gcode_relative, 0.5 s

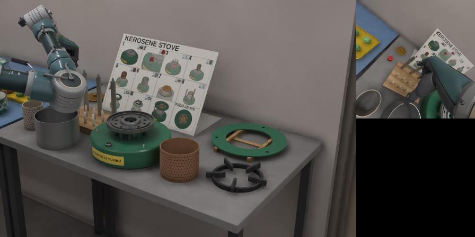R 537 -124 207, 0 0 -100, 100 0 0, 72, tips 15 -12 123, 15 106 124, 6 43 74, -10 40 66, -21 39 60. Base. Camera -741 -1520 840, 75 53 -40, 58 -81 1

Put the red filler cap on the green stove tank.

G91 G1 X19.6 Y17.0 Z-3.5 A0.2 B0.2 C1.7 S56.0
M100 (thumb) 0.2 11.3 1.1
M100 (index) -0.2 -12.5 0.7
M100 (base) -0.1 0.4 0.0
